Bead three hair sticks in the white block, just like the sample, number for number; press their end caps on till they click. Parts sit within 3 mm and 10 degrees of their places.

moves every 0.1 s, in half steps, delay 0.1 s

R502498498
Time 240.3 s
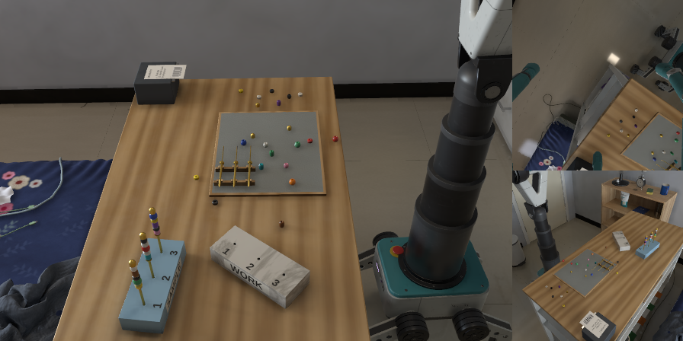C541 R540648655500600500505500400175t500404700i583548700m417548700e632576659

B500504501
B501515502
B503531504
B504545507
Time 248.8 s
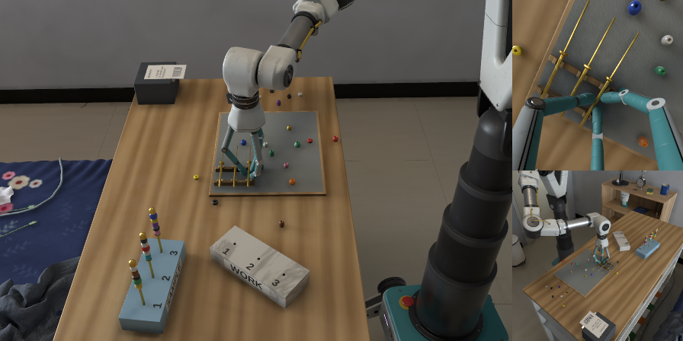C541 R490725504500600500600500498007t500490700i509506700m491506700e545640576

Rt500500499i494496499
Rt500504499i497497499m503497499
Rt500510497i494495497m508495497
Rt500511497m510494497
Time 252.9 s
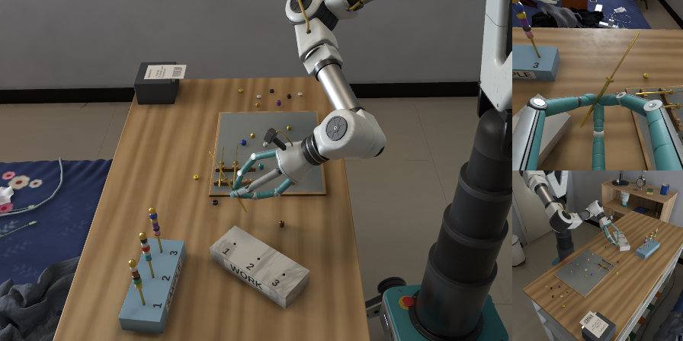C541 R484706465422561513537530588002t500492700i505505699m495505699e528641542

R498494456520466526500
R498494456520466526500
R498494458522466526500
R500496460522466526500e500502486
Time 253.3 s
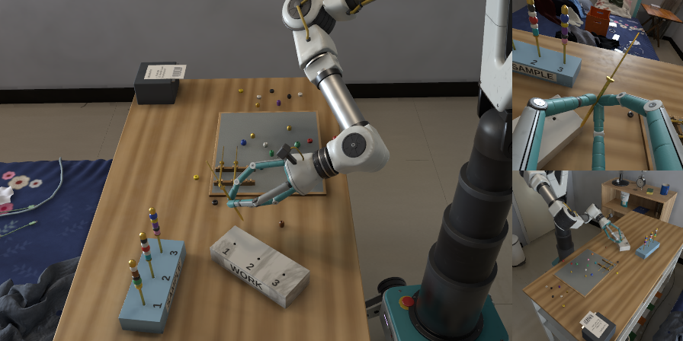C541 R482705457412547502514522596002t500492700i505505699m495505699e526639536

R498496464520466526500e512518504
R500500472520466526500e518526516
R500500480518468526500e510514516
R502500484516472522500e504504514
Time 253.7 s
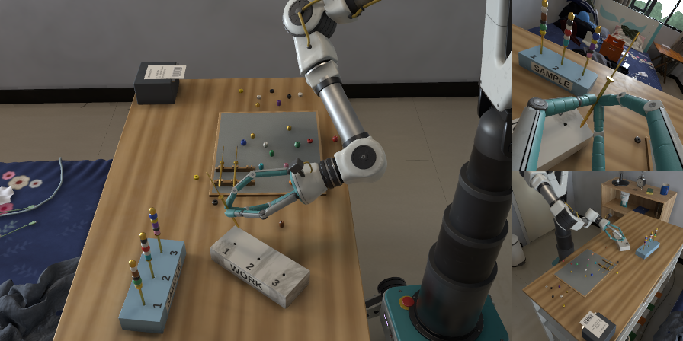C541 R482704450406534489492510599002t500492700i505505699m495505699e528642537

R500498486512478516500e504500512
R500498482510484510500e506506508
R498500478506490508500e508512500
R498506472
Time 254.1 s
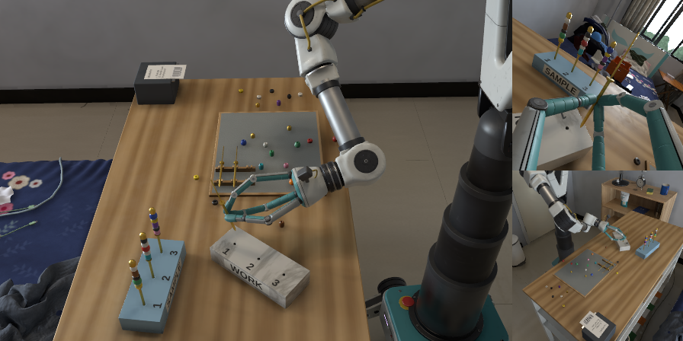C541 R481703447406526480479501598002t500492700i505505699m495505699e528643538

R498512472
R500512480
hold
hold
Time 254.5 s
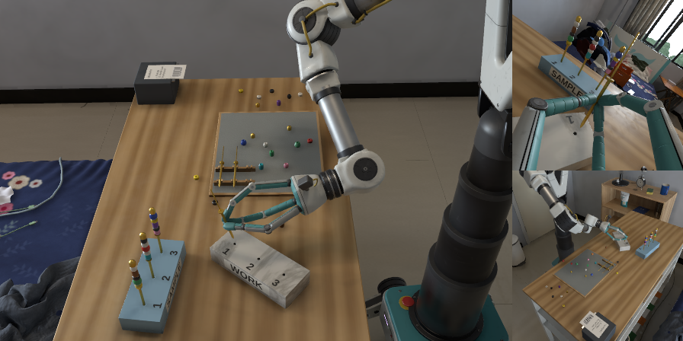C541 R481705443405524478478500598002t500492700i505505699m495505699e529645535

hold
R504502500
R506504500
R508508500502500500500
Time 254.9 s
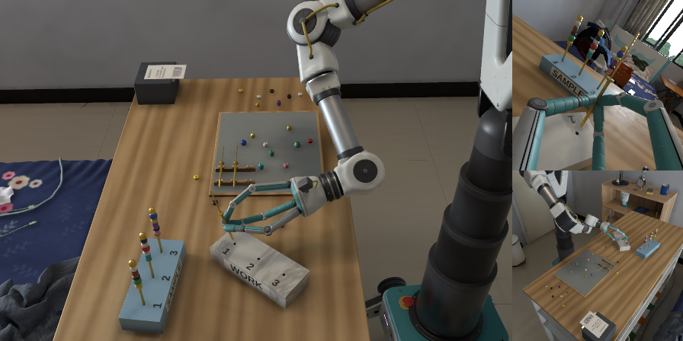C541 R481706443406525478478501598002t500492700i505505699m495505699e529646535

R508508500
R508510498
R508510498
R506506498
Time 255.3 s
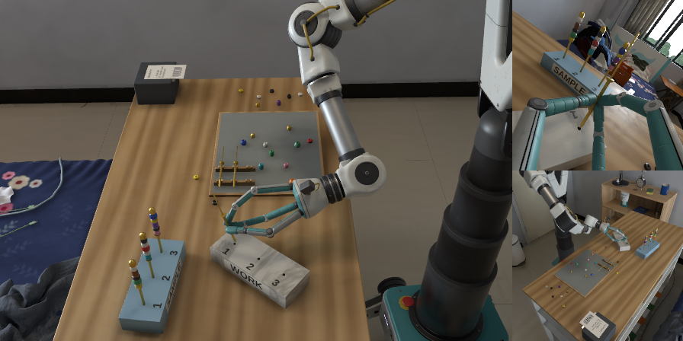C541 R482708443406525479478500598002t500492700i505505699m495505699e530647534

hold
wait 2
R500500498
R498500498
R496502498
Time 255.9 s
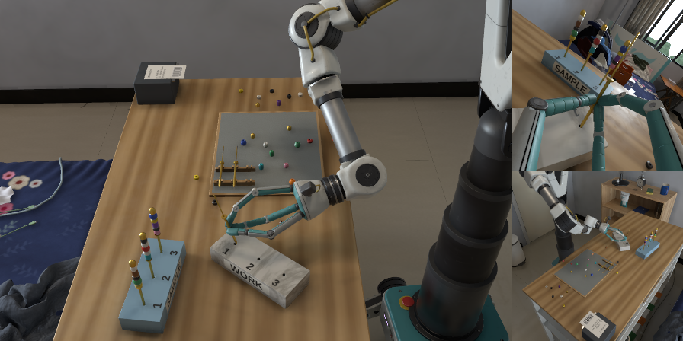C541 R482709443406525479478500598002t500492700i505505699m495505699e530647534

R498502498
R498502498
R498502498
R500502498
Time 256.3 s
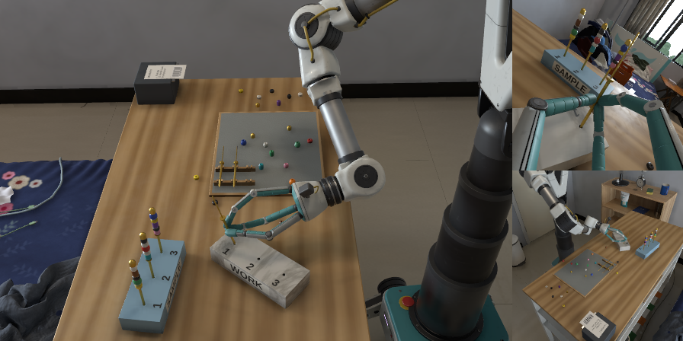C541 R481709443406525479478500598002t500492700i505505699m495505699e530647534

R502502498
R504502498
R504502500
R504504500
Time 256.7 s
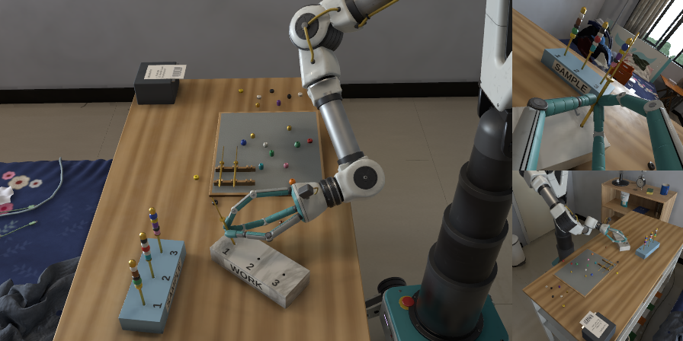C541 R481710443406525479478500598002t500492700i505505699m495505699e530648534

R504504500
hold
R502500498
hold
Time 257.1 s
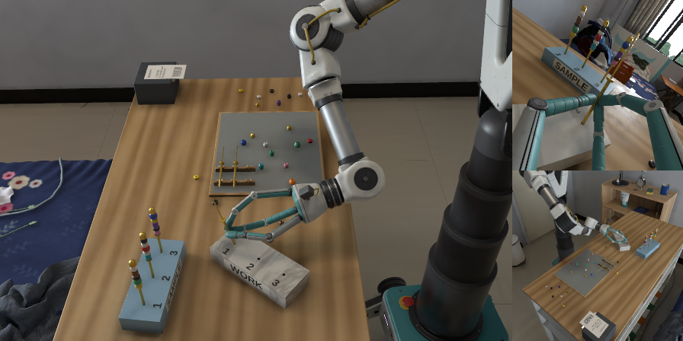C541 R481711443406525479478500598002t500492700i505505699m495505699e531648534

hold
R508504498500500496500
R514508500502500492500
R514508500504500486500
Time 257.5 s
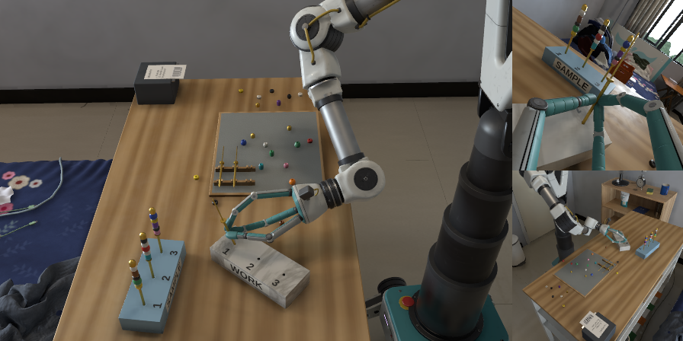C541 R482712443406527479478500598002t500492700i505505699m495505699e531648534

R508504500506500480500
R504500498506500478500t500508498i494495498m506495498
R502500498506500476500
R502502498506500476500
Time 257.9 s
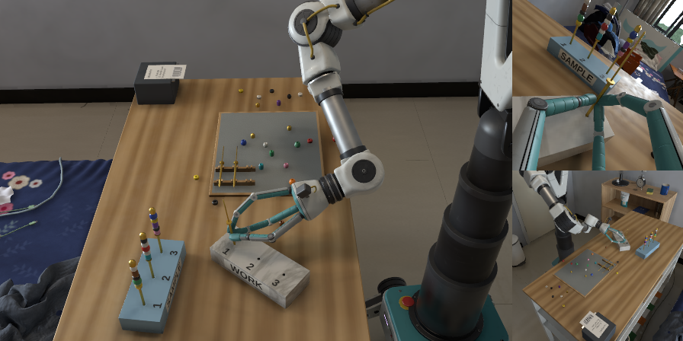C541 R483714444410539480478500598002t500492700i505505699m495505699e529646536

R500500498506500474500i494494497
R498500498506500474500t500507497m505494497
R498500498506500476500
R498500498504500478500
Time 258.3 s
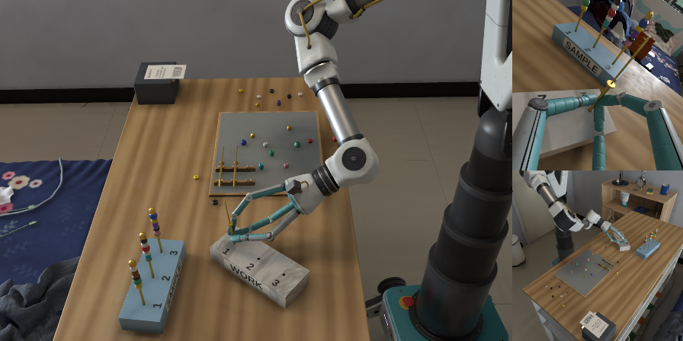C541 R483715444417552481478500598002t500492700i505505699m495505699e527642538

R500500498504500482500
hold
R502500498
hold
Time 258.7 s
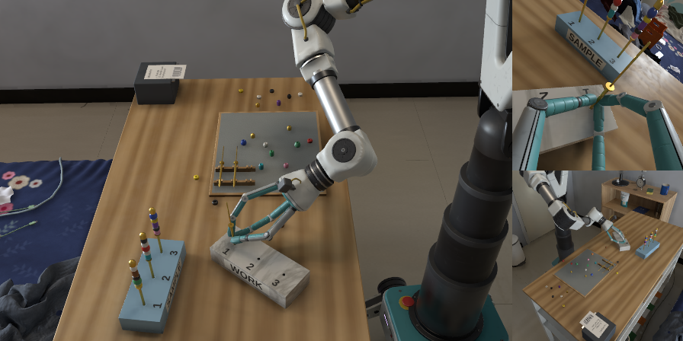C541 R483716444421559482478500597002t500492700i505505699m495505699e526639539

hold
Rt500504499i497497499m503498499
Rt500501500i500500501m501500500
Rt500499500i501500500m499500500
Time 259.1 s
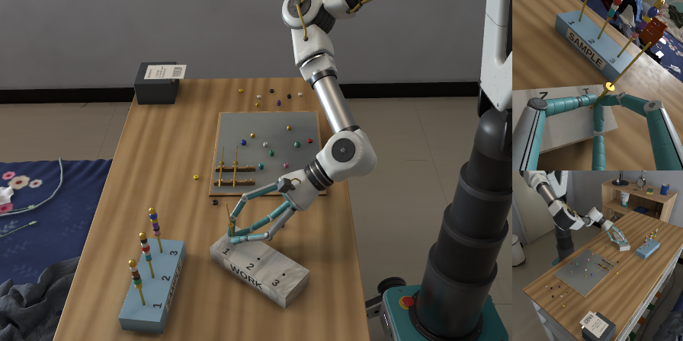C541 R483716444421559482478500598003t500491700i506506700m495505699e526639539

Rt500498500i501501500m498500500
Rt500498500i502501499m498501500
Rt500497500i503501500m497501500
Ri503501500m497501500
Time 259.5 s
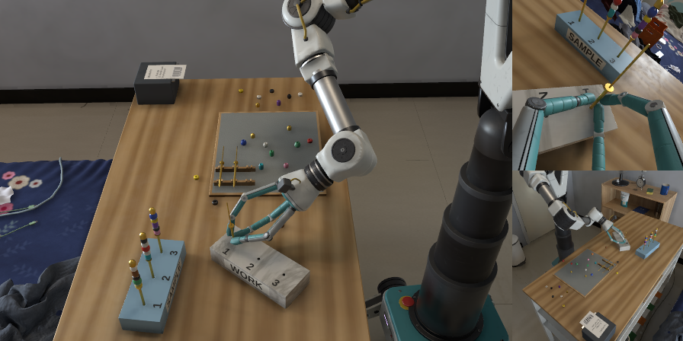C541 R483716444421559482478500598008t500489700i508507700m493506699e526639539

Ri503500500
Rm498500500
hold
R514492500
R534482506m499500500
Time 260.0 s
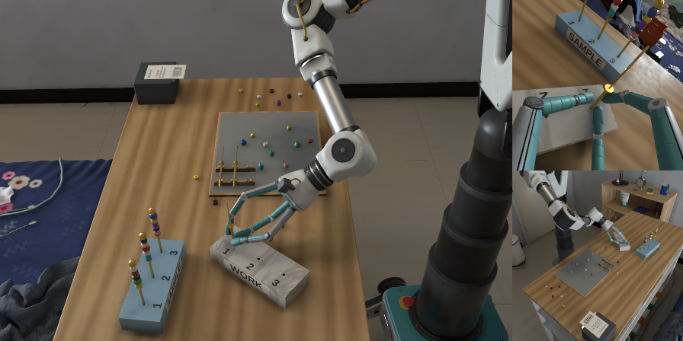C541 R484715444421559482478500598012t500487700i511507700m490507699e526639539

R546472512
R544464514
R528468520
R510476526498504498500
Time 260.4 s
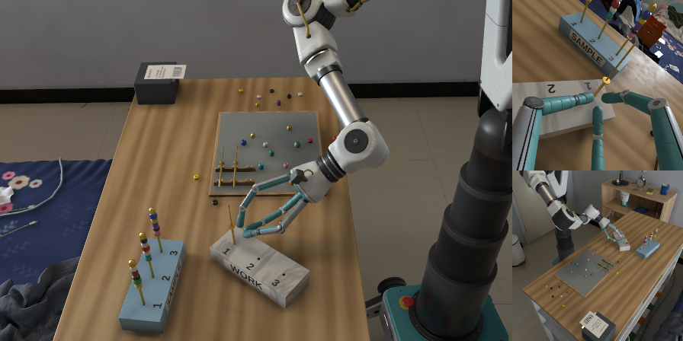C541 R490710446421559482478500597012t500487700i511507700m489507699e527639542

R500488530496512494500
R496494528492524488500
R496496522488532484500
R496496520486538482500
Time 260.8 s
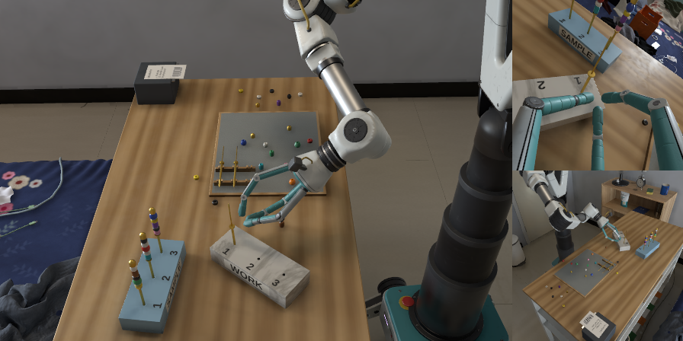C541 R490709452423563488489506599012t500487700i511507700m489507699e527639545

R494498526484540482500
R494500534484540480500
R490500538484540480500
R490500542484540480500
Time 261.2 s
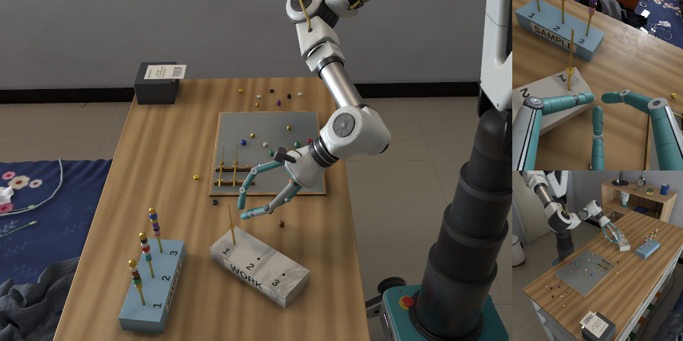C541 R489710458430571499514515598012t500487700i511507700m489507699e529641547

R490500542484540480500
R490500544484540480500
R490500546486540480500
R490500544486540480500
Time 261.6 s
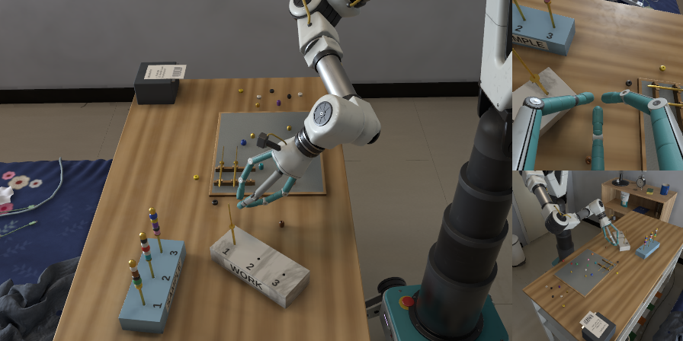C541 R487711466440580507539521590012t500487700i511507700m489507699e531642551

R490500544486540480500
R488500544484540480500
R488500546484540480500
R488500548484540480500
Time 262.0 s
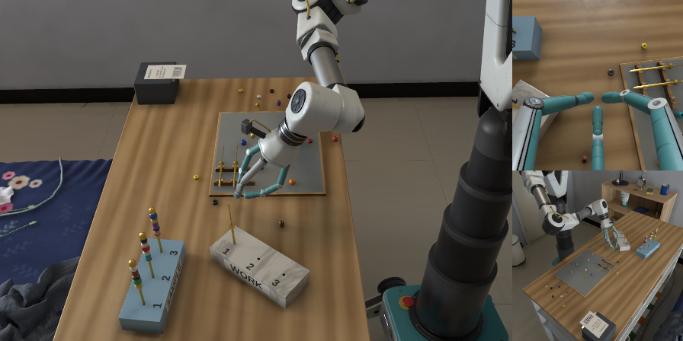C541 R486712475452587512561523576012t500487700i511507700m489507699e533642556

R488500546484540480500
R488500546484540480500
R488502546484540480500
R488502548486540480500
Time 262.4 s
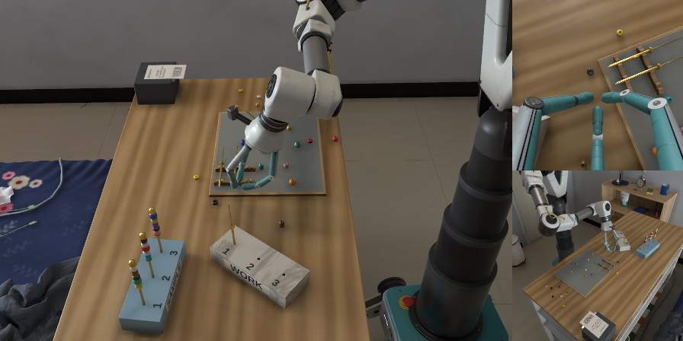C541 R485713483467593513580521556012t500487700i511507700m489507699e536641561

R488502548486540480500
R488500548486540480500
R488502546484540480500
R490500542484540482500
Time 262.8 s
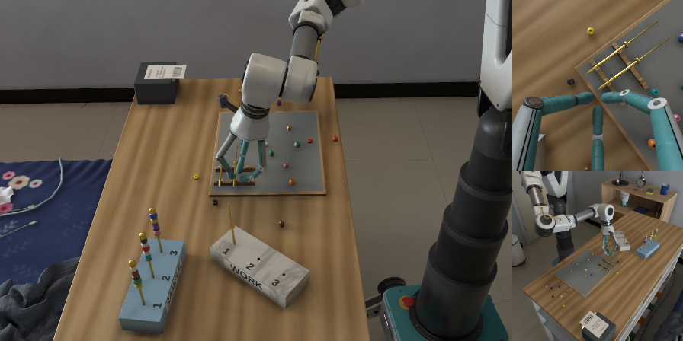C541 R483714492481598511593514533012t500487700i511507700m489507699e538640566

R490502538484540482500
R492500532484538482500
R494502526486534482500
R496500518490528486500
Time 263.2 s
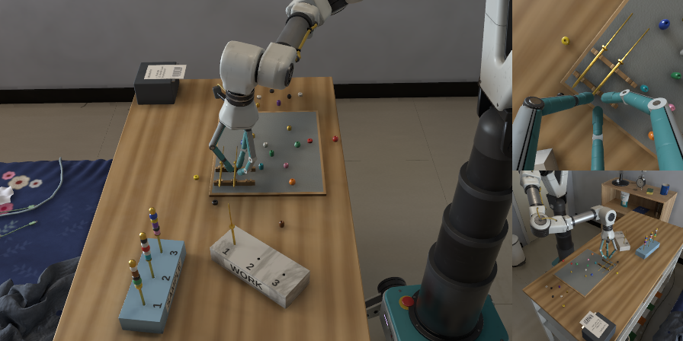C541 R482715498494600504599506510012t500487700i511507700m489507699e540640570

R498500516492522490500
R496502522494516492500
R496508526
R496516526
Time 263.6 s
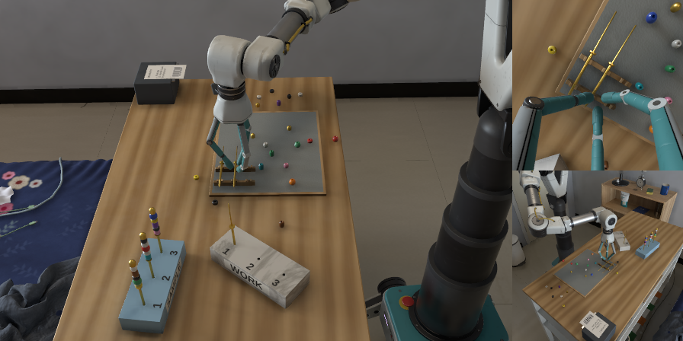C541 R482716501500600500600500499012t500487700i511507700m489507699e541639571

R498518518
R500512510
R502504504500500500500
hold
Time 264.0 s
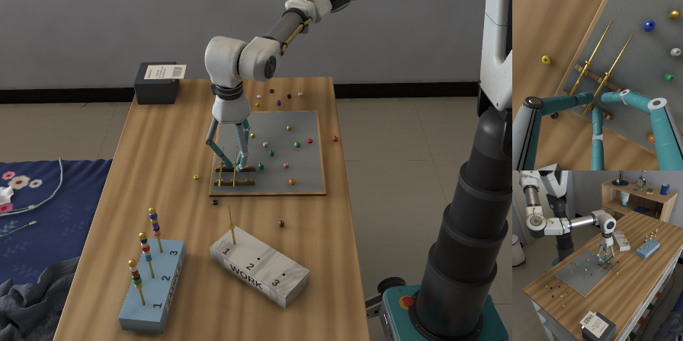C541 R481718504500600500600500499012t500487700i511507700m489507699e542640573

hold
hold
R502512498
R500524498
R502532498
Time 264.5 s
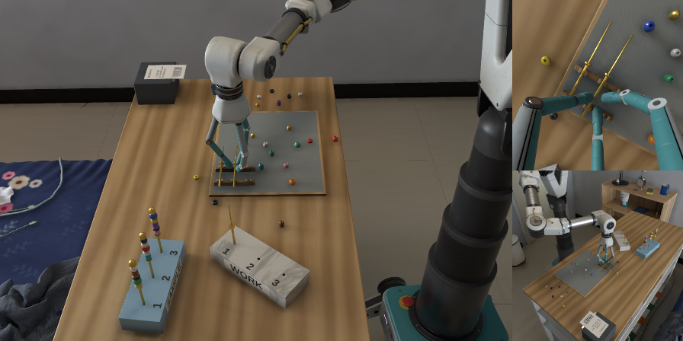C541 R481719504500600500600500499012t500487700i511507700m489507699e542640572

R500528498
R502518498
hold
hold
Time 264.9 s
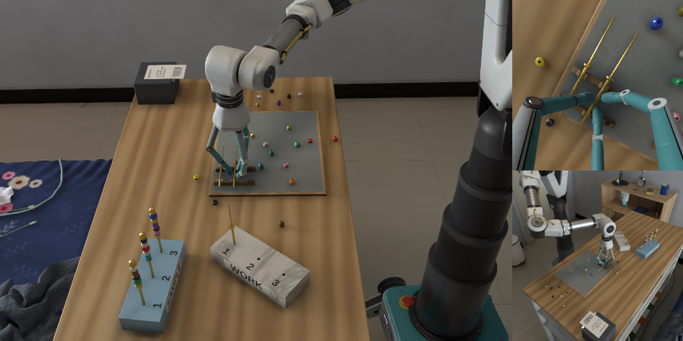C541 R481724504500600500600500499012t500487700i511507700m489507699e543642571

hold
Rt500504499i498498500m502498500
Rt500506499i496497500m504497500
Rt500506500i496497500
Rt500499500i495497500m500499500
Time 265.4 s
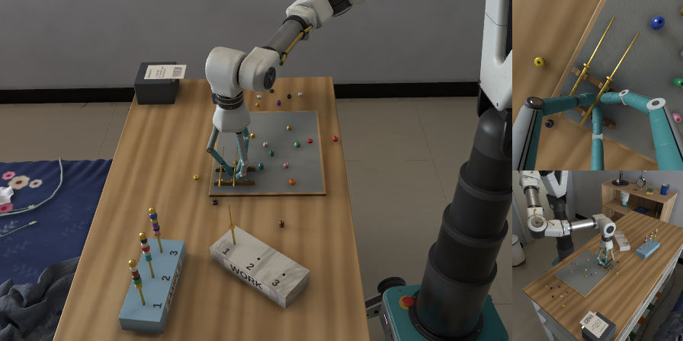C541 R481724504500600500600500499007t500490700i509506700m491505700e543642571

Rt500499500i495496500m499500500
Ri495496499
Rt500507498i496497497m506497498
Rt500511497i494495496m510495496
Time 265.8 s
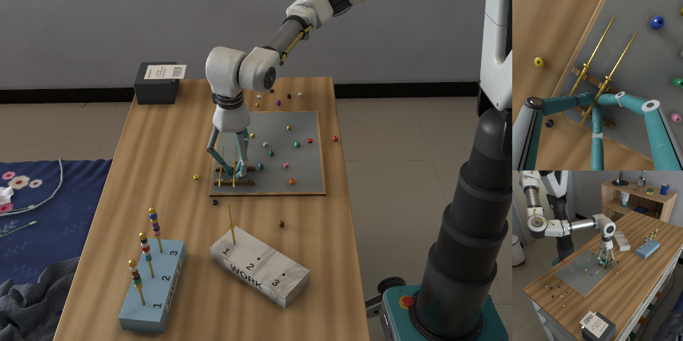C541 R481724504500600500600500499006t500488700i505504700m491505700e543642571

hold
Rt500508497m505495497
Ri495494497m505495498
R502496498
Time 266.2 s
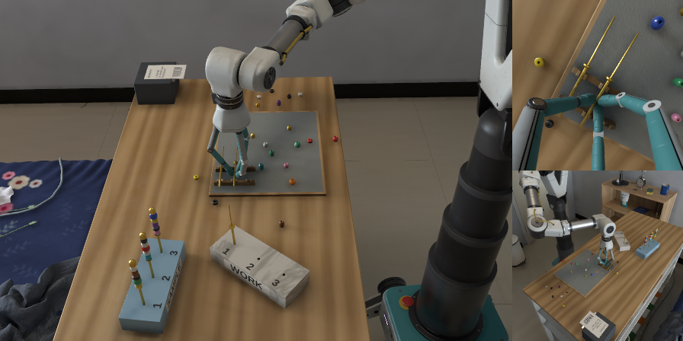C541 R481724504500600500600500499002t500491700i504505699m494505699e543642571

R502494498
R502492498
R502490498
hold
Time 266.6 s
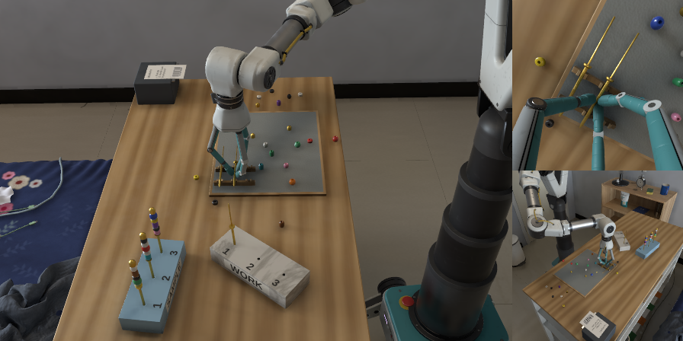C541 R481724504500600500600500499002t500491699i504505699m494505699e543642572

hold
hold
R502472494
R504448488
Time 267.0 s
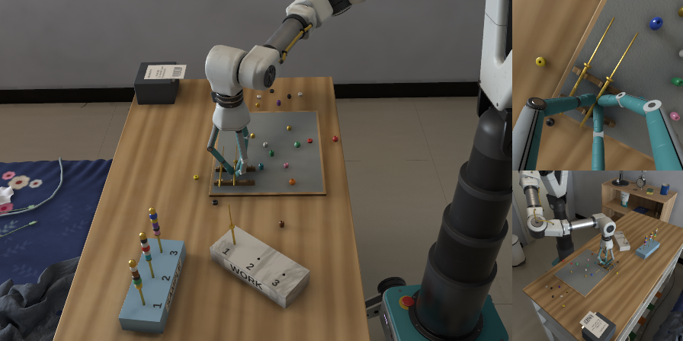C541 R481723504500600500600500499002t500491699i504505699m494505699e542641572

R506428476502498504500
R510428466506492506500
R512442464510484512500
R510460466516476518500
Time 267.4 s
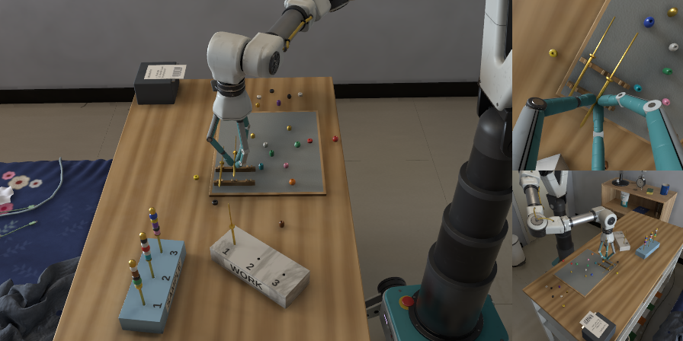C541 R482711499497600502600503503002t500491699i504505699m494505699e540638571

R512472468518472522500
R514474462520468524500
R516470454520468524500
R516466448522468526500
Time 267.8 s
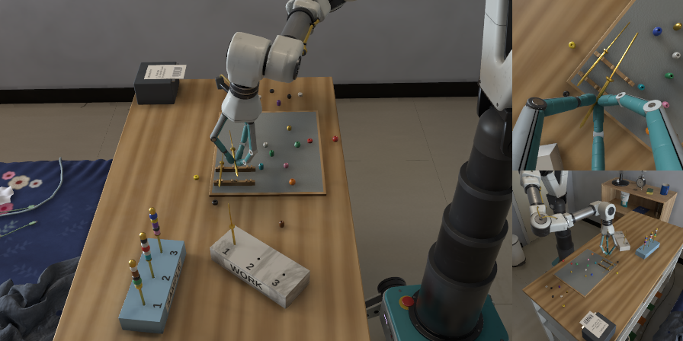C541 R483707494482598511596516521002t500491699i504505699m494505699e537638567

R516466446522468526500
R516466444520466526500
R518466446520466524500
R518466448520468524500
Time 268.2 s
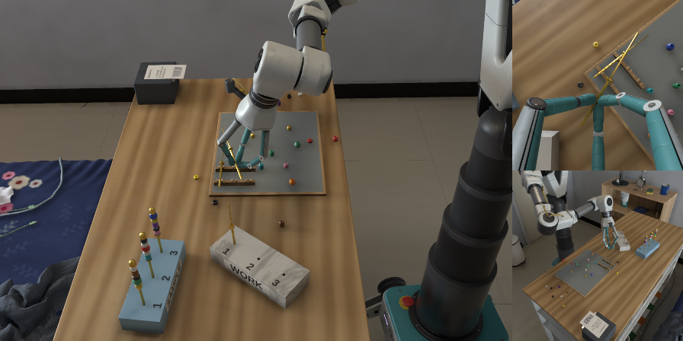C541 R484701485464592518587526542002t500491699i504505699m494505699e533638560

R518466446520468526500
R516468448522468526500
R518468448522466526500
R516468448520466526500
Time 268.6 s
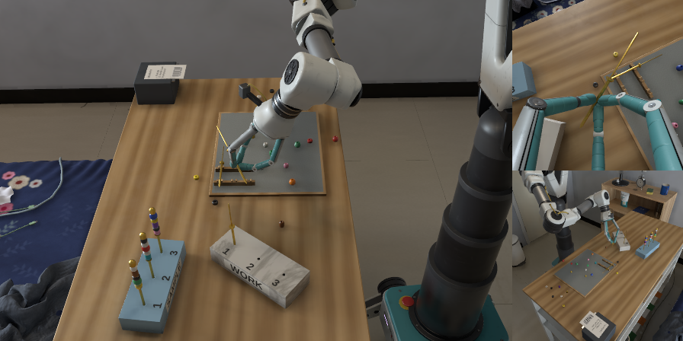C541 R485695477447582520572531562002t500491699i504505699m494505699e529637552

R518470450520468526500
R516474454520468526500
R516476454520468526500
R514478456520466526500
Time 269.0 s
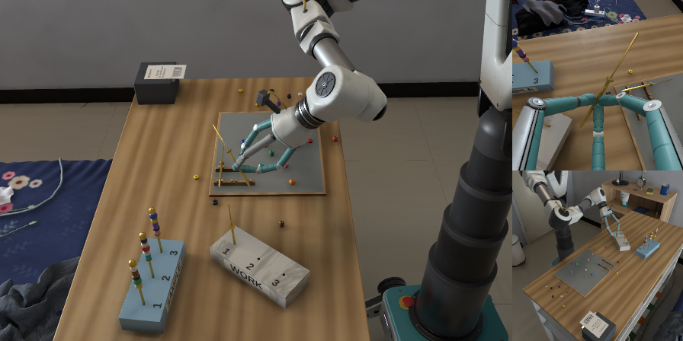C541 R487689468431571517553532578002t500491699i504505699m494505699e526635545

R514480458520466526500
R514482460520468524500
R514482458520470522500
R514484454518474522500
